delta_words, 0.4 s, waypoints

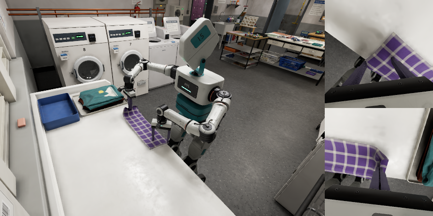R -223 824 1180, 0 100 0, -59 0 81, 2. L 38 866 857, 0 100 0, -99 0 13, 92. Base. Camera 1731, 3 57 82, 100 -6 0

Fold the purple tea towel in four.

R right 4 up 13 near 6 tipaway 0 open 2 L down 2 tipaway 0 open 1
